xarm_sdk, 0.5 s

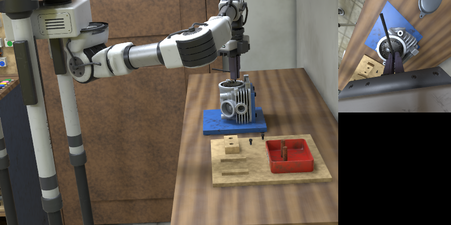R 661 190 166, 0 0 -100, 61 79 0, 4. Base. Camera 628 -1573 657, -10 94 -32, 99 8 -8
arm.set_servo_cartesian([660.8, 189.8, 166.3, -179.9, -0.1, 142.2])
arm.set_gripper_position(33)
base.move(0.0, 0.0, 0.0)

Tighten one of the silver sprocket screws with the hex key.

arm.set_servo_cartesian([660.8, 189.8, 164.9, -179.9, -0.1, 142.3])
arm.set_gripper_position(149)
